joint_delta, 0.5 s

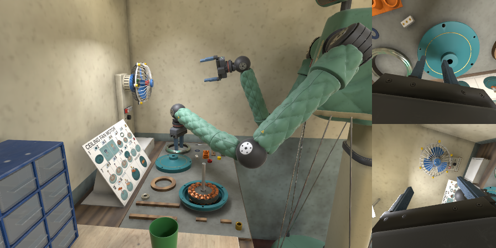R joints 19 -6 -27 134 -21 -76 78, 701 1 1346, 98 11 -17, -10 -42 -90, 110. L joints 37 22 -42 87 40 -102 24, 811 134 924, -1 0 -100, 25 97 -1, 40. Torso joints 900. Base. Camera 402 1270 1403, 30 -92 -27, -95 -31 0

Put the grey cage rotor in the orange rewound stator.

R500499498500498500500500 L542394494354440539596500 B500500500
